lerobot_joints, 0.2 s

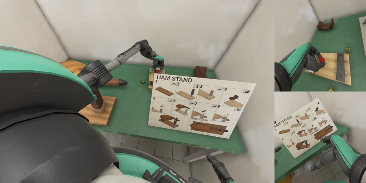R joints -58 12 5 132 92 -28 -18, 241 -120 97, 24 86 -45, 97 -26 1, 96, tips 15 -12 123, 21 106 124, 4 106 125, -13 107 122, -28 104 102. L joints 50 33 -32 51 73 -62 -30, 624 294 105, -9 -18 -98, -89 45 0, 7, tips 15 -32 124, 15 -64 125, 6 -44 65, -10 -41 57, -21 -41 52. Torso joints 328. Base. Head 37 49. Camera 82 47 599, 48 40 -78, 61 -79 -3
{"right_j1.pos": -57.6, "right_j2.pos": 12.4, "right_j3.pos": 5.0, "right_j4.pos": 131.6, "right_j5.pos": 91.5, "right_j6.pos": -28.1, "right_j7.pos": -18.1, "right_grip.pos": 100, "right_thumb_x.pos": 14.9, "right_thumb_y.pos": -12.0, "right_thumb_z.pos": 123.1, "right_index_x.pos": 21.1, "right_index_y.pos": 105.7, "right_index_z.pos": 124.2, "right_middle_x.pos": 4.0, "right_middle_y.pos": 106.3, "right_middle_z.pos": 125.3, "right_ring_x.pos": -12.5, "right_ring_y.pos": 106.7, "right_ring_z.pos": 121.6, "right_little_x.pos": -28.1, "right_little_y.pos": 104.4, "right_little_z.pos": 102.2, "left_j1.pos": 50.5, "left_j2.pos": 33.3, "left_j3.pos": -31.8, "left_j4.pos": 51.0, "left_j5.pos": 73.1, "left_j6.pos": -61.6, "left_j7.pos": -30.5, "left_grip.pos": 8, "left_thumb_x.pos": 15.2, "left_thumb_y.pos": -31.5, "left_thumb_z.pos": 124.0, "left_index_x.pos": 15.1, "left_index_y.pos": -64.2, "left_index_z.pos": 124.8, "left_middle_x.pos": 6.4, "left_middle_y.pos": -43.6, "left_middle_z.pos": 64.5, "left_ring_x.pos": -9.6, "left_ring_y.pos": -40.9, "left_ring_z.pos": 57.2, "left_little_x.pos": -21.4, "left_little_y.pos": -40.6, "left_little_z.pos": 52.3, "t1.pos": 328.4, "forward.pos": 0.0, "left.pos": 0.0, "turn_left.pos": 0.0, "pan.pos": 37.5, "tilt.pos": 49.1}

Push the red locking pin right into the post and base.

{"right_j1.pos": -57.6, "right_j2.pos": 12.3, "right_j3.pos": 5.0, "right_j4.pos": 131.6, "right_j5.pos": 91.6, "right_j6.pos": -28.1, "right_j7.pos": -18.2, "right_grip.pos": 100, "right_thumb_x.pos": 14.9, "right_thumb_y.pos": -12.0, "right_thumb_z.pos": 123.1, "right_index_x.pos": 21.1, "right_index_y.pos": 105.6, "right_index_z.pos": 124.3, "right_middle_x.pos": 3.9, "right_middle_y.pos": 106.3, "right_middle_z.pos": 125.3, "right_ring_x.pos": -12.6, "right_ring_y.pos": 106.7, "right_ring_z.pos": 121.6, "right_little_x.pos": -28.1, "right_little_y.pos": 104.4, "right_little_z.pos": 102.2, "left_j1.pos": 51.1, "left_j2.pos": 34.8, "left_j3.pos": -31.5, "left_j4.pos": 54.7, "left_j5.pos": 72.7, "left_j6.pos": -63.9, "left_j7.pos": -27.5, "left_grip.pos": 0, "left_thumb_x.pos": 17.1, "left_thumb_y.pos": -52.1, "left_thumb_z.pos": 116.2, "left_index_x.pos": 18.2, "left_index_y.pos": -44.6, "left_index_z.pos": 118.0, "left_middle_x.pos": 6.4, "left_middle_y.pos": -44.6, "left_middle_z.pos": 62.5, "left_ring_x.pos": -10.6, "left_ring_y.pos": -41.9, "left_ring_z.pos": 56.2, "left_little_x.pos": -21.0, "left_little_y.pos": -40.8, "left_little_z.pos": 52.0, "t1.pos": 328.5, "forward.pos": 0.2, "left.pos": -0.1, "turn_left.pos": 0.0, "pan.pos": 37.5, "tilt.pos": 49.1}
